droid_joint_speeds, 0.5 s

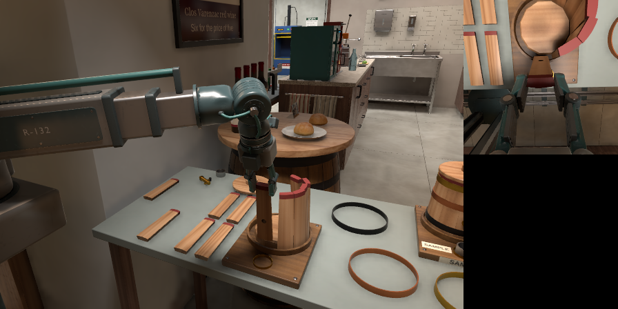R joints 60 94 51 51 17 -85 -61, 403 -484 219, 32 1 -95, 1 -100 0, 35. Torso joints 702. Base. Camera -225 -718 557, 84 42 -36, 44 -90 -2

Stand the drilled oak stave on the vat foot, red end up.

[0.00, -0.04, 0.008, 0.008, 0.00, 0.04, -0.02, 0.73, 0.000, 0.000, 0.000, 0.000]
